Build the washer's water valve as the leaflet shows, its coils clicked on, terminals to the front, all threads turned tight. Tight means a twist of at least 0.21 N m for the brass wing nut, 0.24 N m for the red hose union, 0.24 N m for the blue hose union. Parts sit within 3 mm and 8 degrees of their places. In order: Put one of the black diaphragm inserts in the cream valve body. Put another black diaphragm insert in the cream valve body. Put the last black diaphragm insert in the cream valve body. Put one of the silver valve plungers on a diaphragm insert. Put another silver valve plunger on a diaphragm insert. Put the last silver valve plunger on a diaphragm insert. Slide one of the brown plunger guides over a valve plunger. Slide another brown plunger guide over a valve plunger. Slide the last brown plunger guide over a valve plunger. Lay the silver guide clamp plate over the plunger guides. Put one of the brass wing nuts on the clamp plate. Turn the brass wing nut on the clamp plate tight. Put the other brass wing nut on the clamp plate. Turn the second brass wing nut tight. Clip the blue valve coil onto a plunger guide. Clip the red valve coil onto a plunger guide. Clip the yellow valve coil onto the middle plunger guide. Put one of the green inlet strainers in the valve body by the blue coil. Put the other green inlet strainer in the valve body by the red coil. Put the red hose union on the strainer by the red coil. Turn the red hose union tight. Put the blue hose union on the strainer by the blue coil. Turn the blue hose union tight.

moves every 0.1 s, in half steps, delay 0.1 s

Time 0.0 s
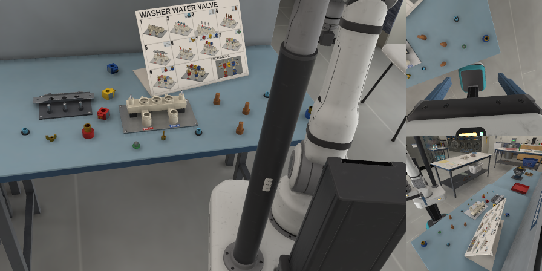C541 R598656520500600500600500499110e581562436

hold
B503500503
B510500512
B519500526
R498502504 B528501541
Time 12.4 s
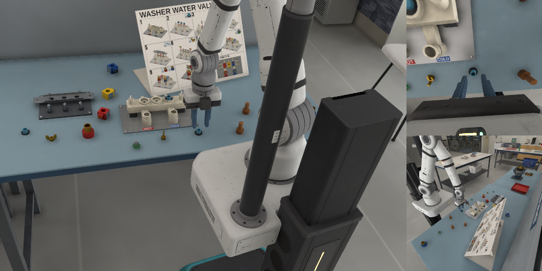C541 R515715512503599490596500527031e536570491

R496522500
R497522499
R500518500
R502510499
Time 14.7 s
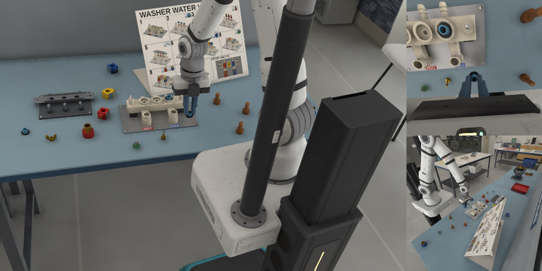C541 R503706519503599490596500527014e536569488

R390476577
R399494569
R425510550
R455520530
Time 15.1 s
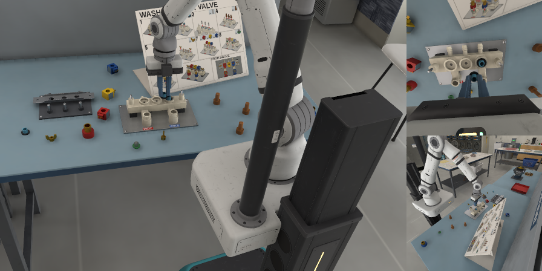C541 R482702534503599489596500527014e527574494

R481520514
R493514504
R498506501500500500500
R500502500
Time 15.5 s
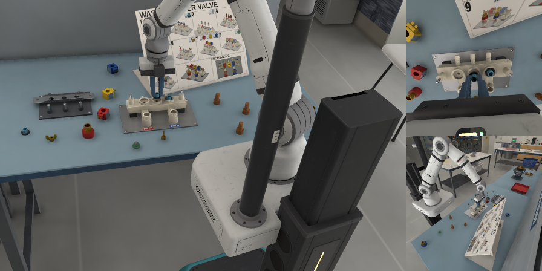C541 R478705537503599490596500527014e522579498

hold
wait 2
R500504500
R500506500
R500510500
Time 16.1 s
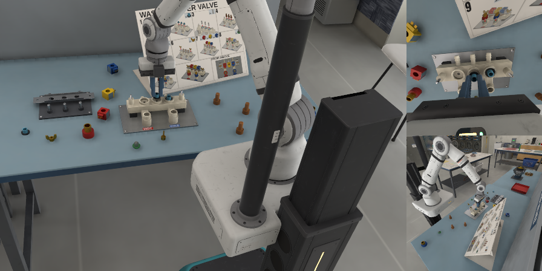C541 R478706537503599490596500527014e522579498

R500512500
R500514500
R500512500
R500508500
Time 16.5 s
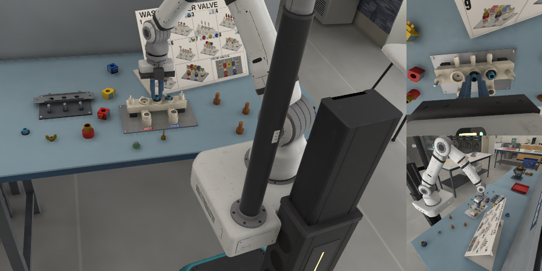C541 R478709537503599490596500527014e521581499

R502504499
hold
R500502500
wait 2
R500502500500500500510
hold
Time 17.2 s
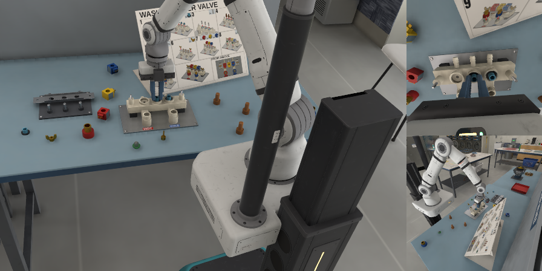C541 R478709537503599490596500527014e521581500

hold
hold
R500494500
R500482500
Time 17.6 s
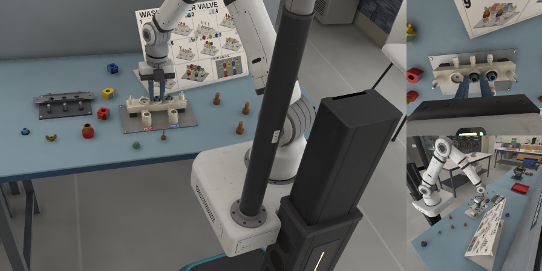C541 R478710537503599490596500527024e520581500

R495466499
R484454493501498502500
R454450482503496501508
R416456467503496501500
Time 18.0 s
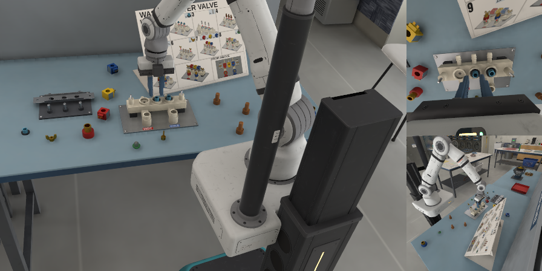C541 R477704537502599490596500527024e522578497

R387470457504494500500
R374486451505490501500
R367498448507488503500
R364506447507486503500
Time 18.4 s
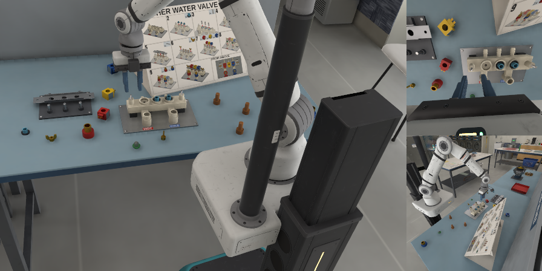C541 R456697529503600493595499532032e515580491

R365514449508486505500
R365518449506486506500
R365522449506486506500
R365526449508486505500
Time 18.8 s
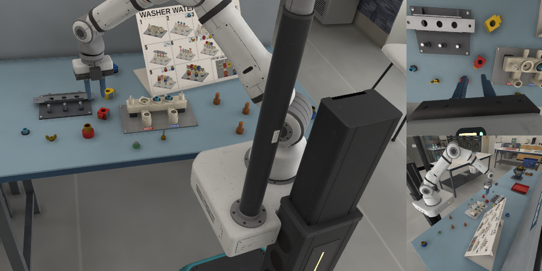C541 R428699518501600499591500541032e499590486

R365530449508486505500
R367534450508486505500
R372538452506486506500
R381542455506488506500
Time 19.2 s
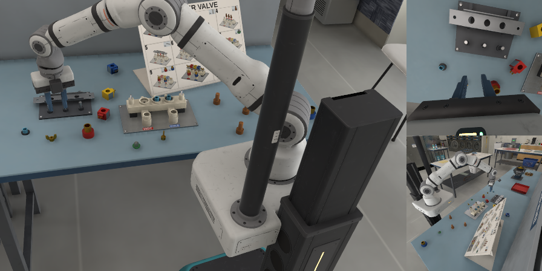C541 R401705507499600504587499550032e483608480

R403538463506490506500
R433534475506490506500
R462524488
R482516497502496503500
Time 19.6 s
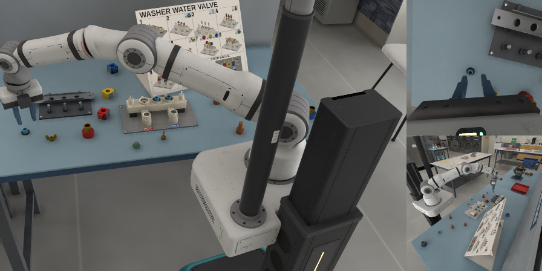C541 R380713499495600508582499557032e471633475

R491510501
hold
hold
hold
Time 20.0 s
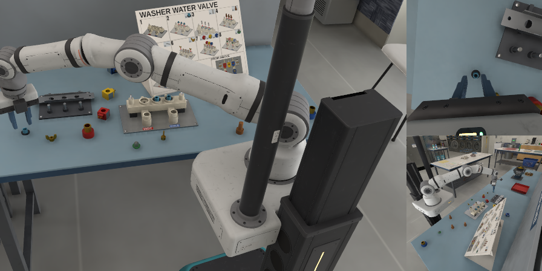C541 R378715499494599509582500558032e470635475

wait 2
R503508505
R505518509
R504526507
R501526502
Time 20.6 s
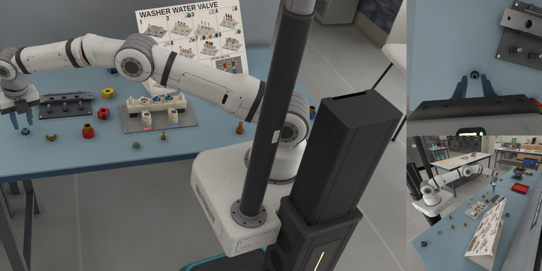C541 R379717500494599509582500558032e470636476

R500520500
R500512500
hold
hold
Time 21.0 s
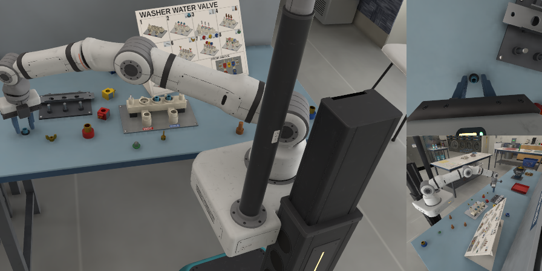C541 R379721500494599509582500558032e470637476

R500500500500498500468
hold
hold
hold
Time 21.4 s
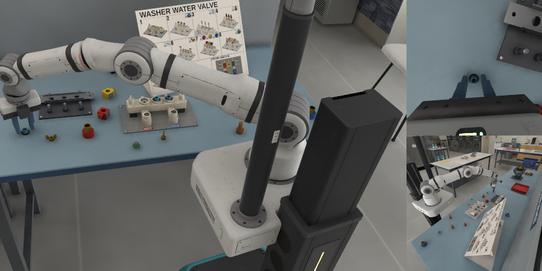C541 R379721500494599509581500558026e470637476

hold
hold
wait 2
R502492499
R503486501
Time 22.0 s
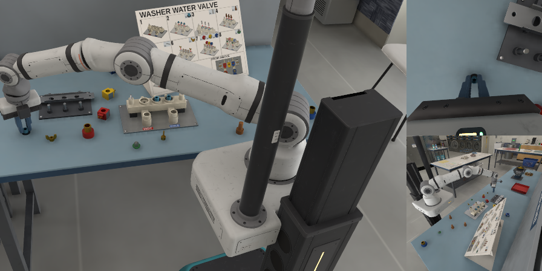C541 R379721500494599509581500558014e470637476

R515474505500502500500
R533466512
R562452525500504500500
R592444535500506500500
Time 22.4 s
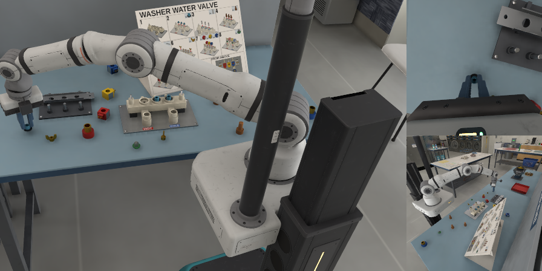C541 R382717501494599509582500558014e472630476

R611442544500510500500
R621444548499512498500
R624450549499512498500
R626454549499514498500
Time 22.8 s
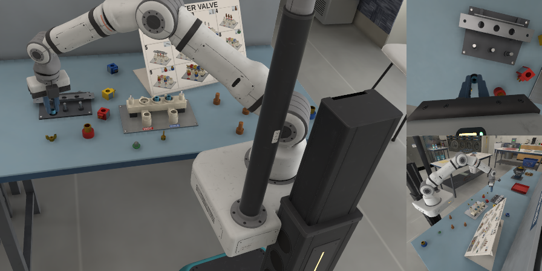C541 R403705510494599509585501553014e485604480

R629460550499514498500
R627464551501514497500
R627470551501514497500
R630478552501514497500
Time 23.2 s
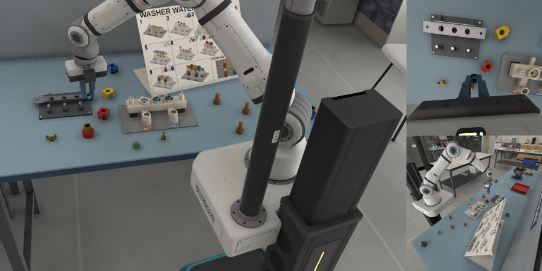C541 R432696521495599509590501543014e507583484

R631490553499514498500
R627504551500514500500
R606526543500514500500
R584542533501512497500
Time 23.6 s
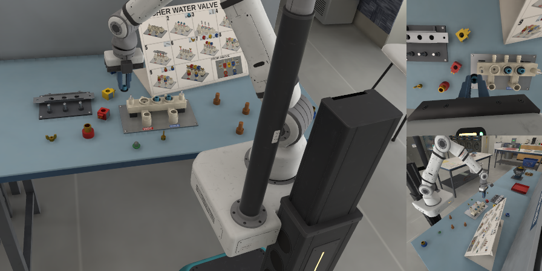C541 R458695531495599509594501534014e521575487

R550548521501510497500
R525544510502508499500
R508530502500506500500
R503516501
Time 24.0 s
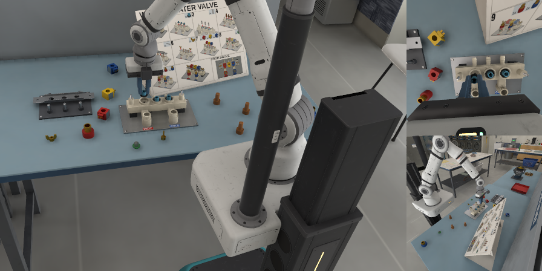C541 R467703535497599510596500528014e520577490

R498506501
hold
R500500500
hold
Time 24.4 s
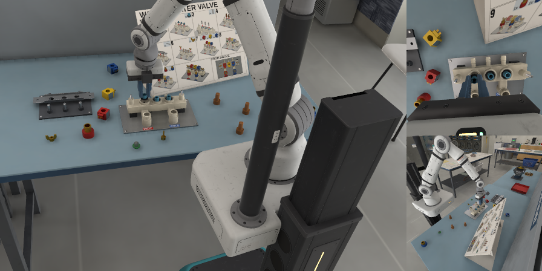C541 R468706535497599510596500527014e519578491

R500500500
hold
hold
hold
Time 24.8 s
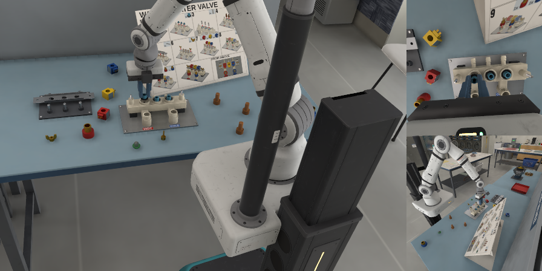C541 R468706535497599510596500527014e519578491

R500502500
R498506501
R498510501
R500514500
R500514500
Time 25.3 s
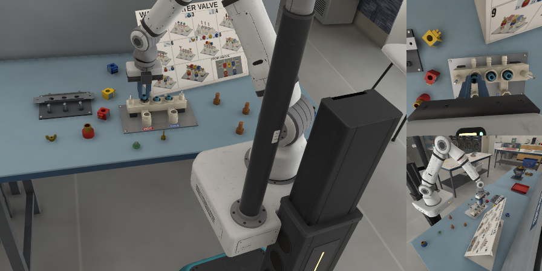C541 R467707535497599510596500527014e518579492

R500512500
R500508500
R500506500
hold
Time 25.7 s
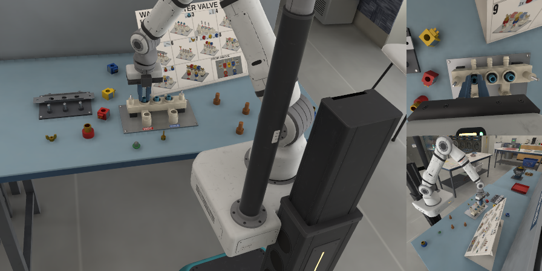C541 R467710535497599510596500527014e517580493

hold
R500500500500500500510
hold
hold
hold
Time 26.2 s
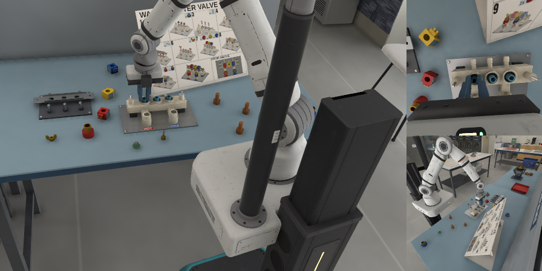C541 R467710535497599510596500527019e517580493

hold
R502488499
R500474500
R490458499
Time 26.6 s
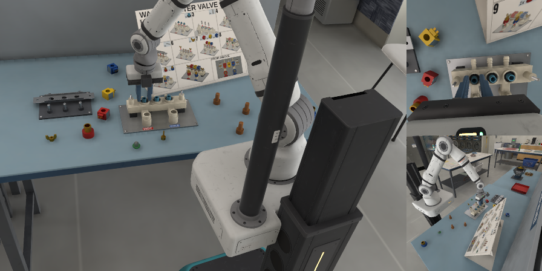C541 R467709535497599510596500527024e517579493

R472448496500500500503
R434448491499500498500
R398456487497500499500
R370476483496500498500
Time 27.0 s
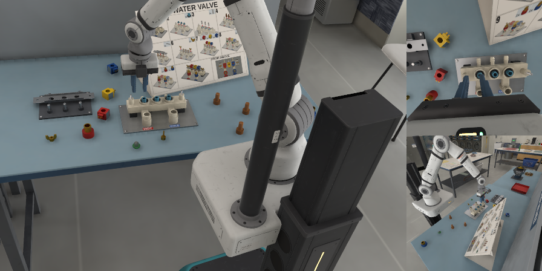C541 R461699535497599510596500527027e518577489

R358492482495500499500
R354508479495500499500
R355518481496500500500
R355526481496500500500
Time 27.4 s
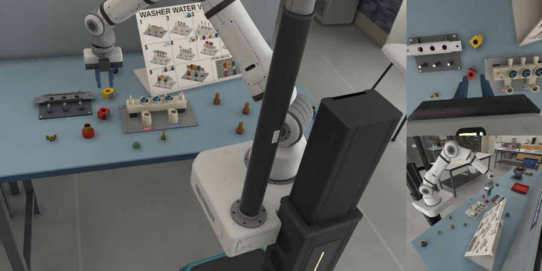C541 R433696531499600506596499527027e503588489

R358532482496500500500
R370538483496500500500
R384540487496500500500
R411538489496500500500
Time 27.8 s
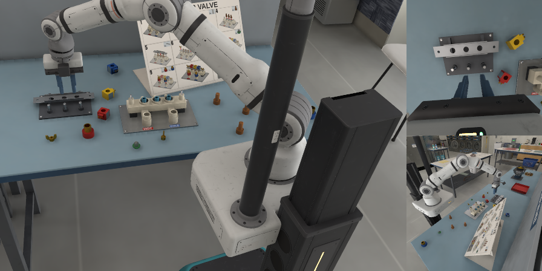C541 R404703527500600503596499527027e485611490

R440534494496500500500
R468526498
R486516499
R495508499
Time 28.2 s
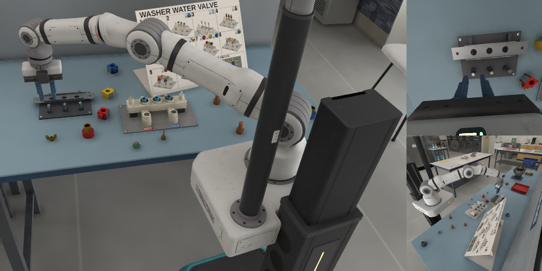C541 R391710526501600500596499527027e475634491

hold
hold
R500500500
hold
hold
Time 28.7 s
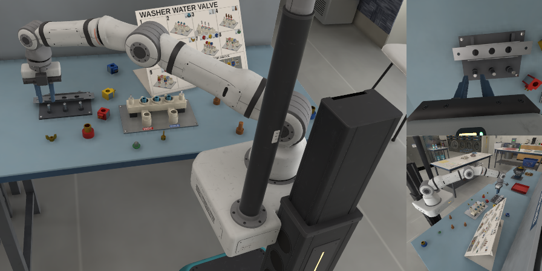C541 R390711525500600500596500527027e475634491

hold
R503510501
R504520500
R504530500
R502530499
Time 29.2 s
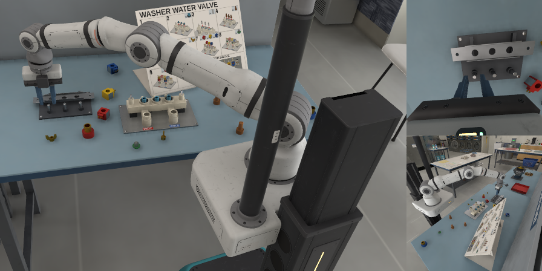C541 R391713525500600500596500527027e475634491

R500524500
R500512500
hold
R500502500
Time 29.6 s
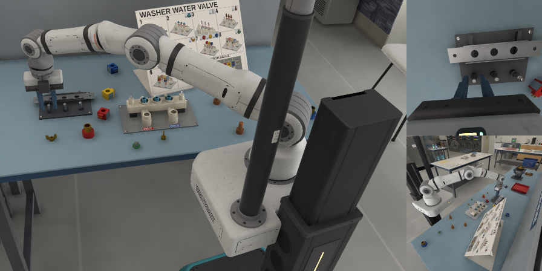C541 R391718525500600500596500527027e475636491

R500500500500500500473
hold
hold
hold
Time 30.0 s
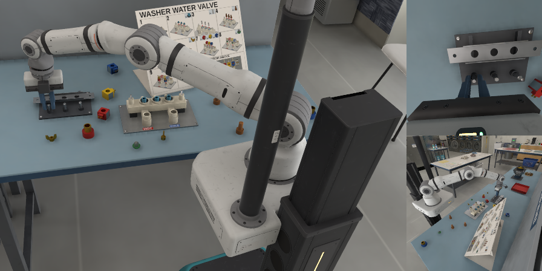C541 R391718525500600500596500527009e475636491

hold
R500500500
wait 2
R500484500
R503468501
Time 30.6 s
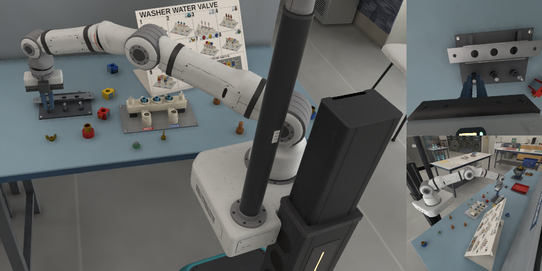C541 R391718525500600500596500527008e475636491

R523458503
R548456506
R583454510
R612452514
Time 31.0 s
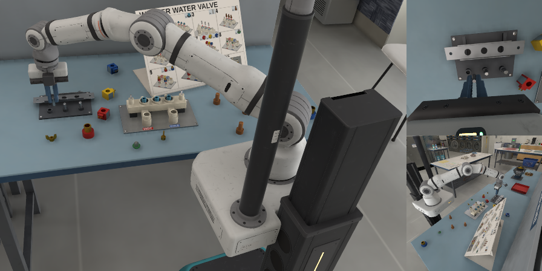C541 R397709526500600500596500527008e478625491

R632456516
R636460515
R639468516
R640472518
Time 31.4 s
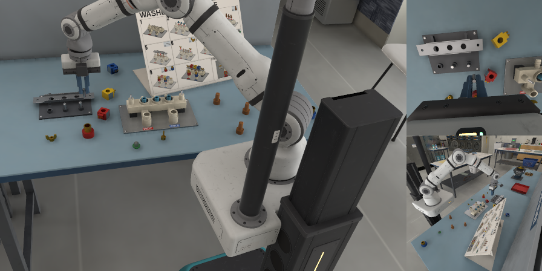C541 R423701529499600500596501527008e494599491

R641478517
R639484516
R630496517
R615508516
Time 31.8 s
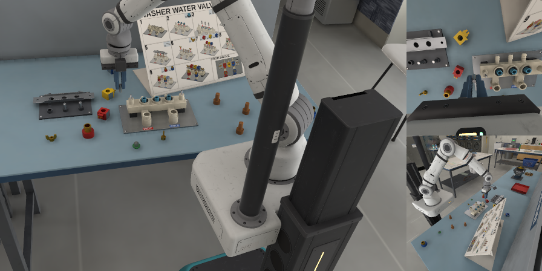C541 R455697533499600500596501527008e515580491

R582520511
R548524506
R520520502
R508514502
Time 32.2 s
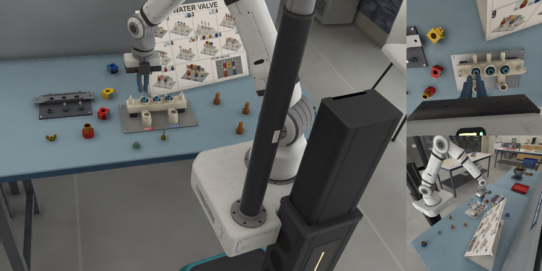C541 R467701534500600500596500527008e520577492

R503508501
hold
hold
hold
hold
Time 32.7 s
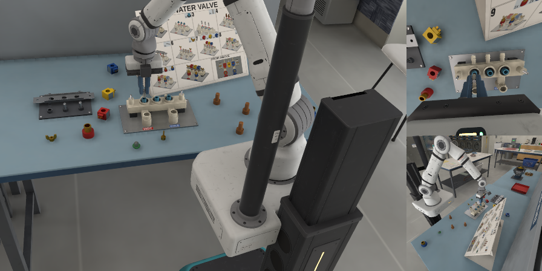C541 R467702535500600500596500527008e520578493

R500502500
R500506500
R502510499
R502512499
R500514500
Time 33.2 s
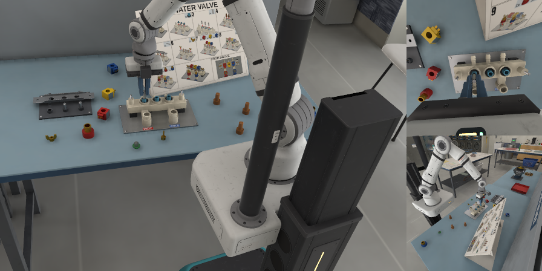C541 R468704535500600500596500527008e519578493

R500518500
R500514500
R500508500
hold
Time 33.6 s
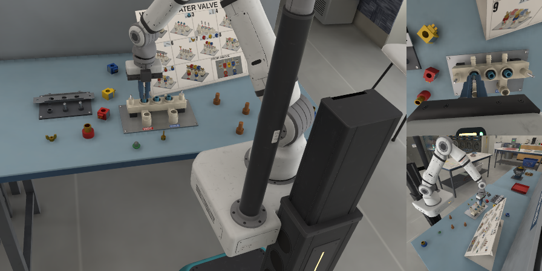C541 R468707535500600500596500527008e518580494

hold
R500502500500502500511
hold
hold
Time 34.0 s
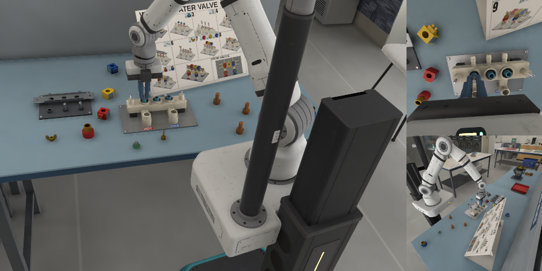C541 R468707534500600500597500526013e517580494

hold
R500496500
R500490500
R500482500
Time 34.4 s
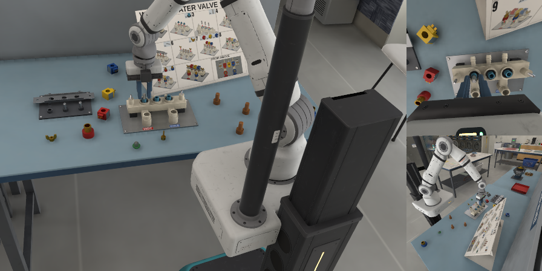C541 R468706535500600500597500526019e518580494

R500476500
R490470499
R470466497500502500500
R438468494500506500507
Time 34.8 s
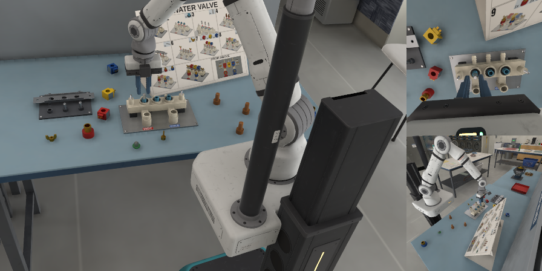C541 R466701535500600500597500526019e519578493

R399478492500510500500
R369492489500514500500
R356504487498518501500
R355512485498520501500
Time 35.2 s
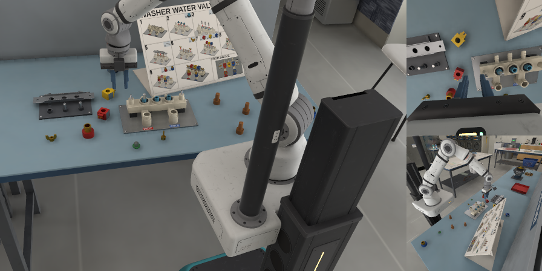C541 R441698532500600500599500516026e507586492

R355520485501520502500
R361530487501518502500
R369538489499518503500
R396542491498518501500
